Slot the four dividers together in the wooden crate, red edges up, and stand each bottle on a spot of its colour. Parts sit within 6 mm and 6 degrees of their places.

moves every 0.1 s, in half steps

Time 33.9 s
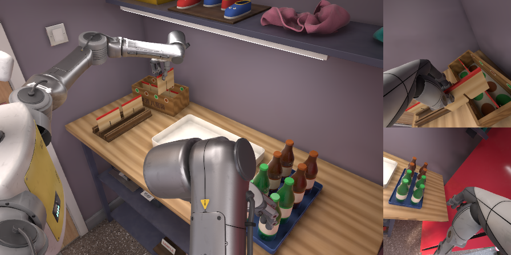C537 R518619330500600500594500535104t509490633i525612635m507613635r489613631e494603242 L459655563497600500583503444000t517458634i526443635m507443635r489454560e402596510

L514510580504498499500t501480492
L506508554t501480492
L500504524t501480492
Lt501480492
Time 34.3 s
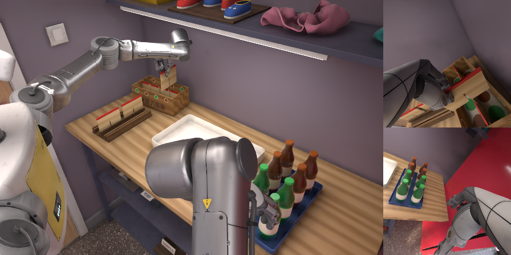C537 R519619330500600500594500535104t509490633i525612635m507613635r489613631e494603242 L462656576497600501583503445000t517458634i526443635m507443635r489454560e412601507

L494500499t501480492
Lt500480492
Lt500480492
Lt500480492
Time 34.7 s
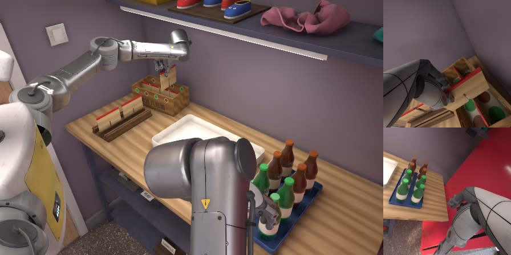C537 R518619330500600500594500535104t509490633i525612635m507613635r489613631e494603242 L462657576497600502583504445000t517458634i526443635m507443635r489454560e412601508

Lt500480492
Lt500480492
Lt500480492
Lt500480492
L498502497505500497500t500480492
L495508496510502493500t500480492
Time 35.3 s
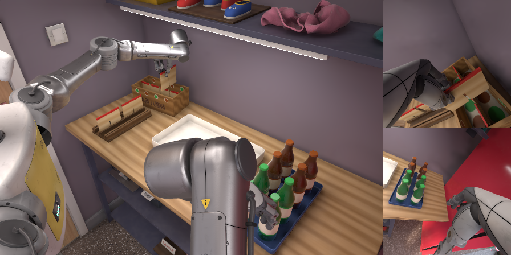C537 R518619330500600500594500535104t509490633i525612635m507613635r489613631e494603242 L462657576497600502583504445000t517458634i526443635m507443635r489454560e411601508

L492510496512502492500t500480492
L491510494512502492500t500480492
L495514493507502493500t500480492
L498516497t500480492
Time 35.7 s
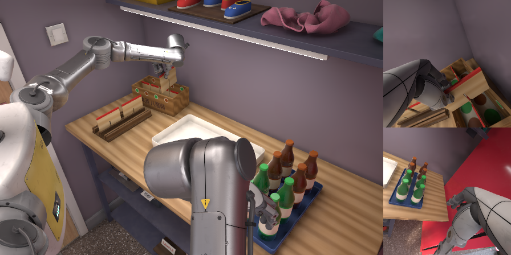C537 R518619330500600500594500535104t509490633i525612635m507613635r489613631e494603242 L461660576503599511583504444000t517458634i526443635m507443635r489454560e404601510

L495514493t500480492
L493508486t500480492
L492502488497500502500t500480492
L497502499492500506500t500480492
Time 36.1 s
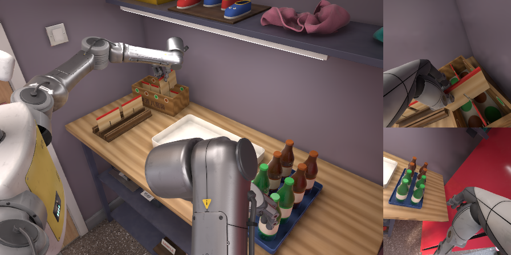C537 R518619330500600500594500535104t509490633i525612635m507613635r489613631e494603242 L460663575503599511583503444000t517458634i526443635m507443635r489454560e402601510

L506506508487500509500t500480492
L510512510485500510500t500480492
L507522507488500508500t500480492
L501532502t499480492
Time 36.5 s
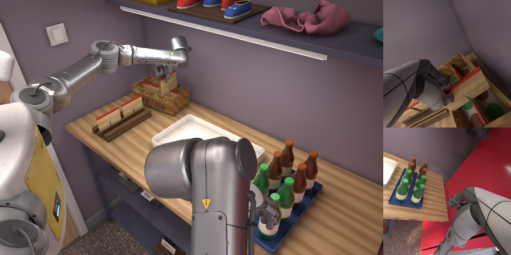C537 R519619330500600500594500535104t509490633i525612635m507613635r489613631e494603242 L462666576497600500582503443000t517458634i526443635m507443635r489454560e412605508

L496544498502500499500t499480492e515522497
L493554497t499480492e507524495
L498560497505500497500t499480492
L499564496t499480492
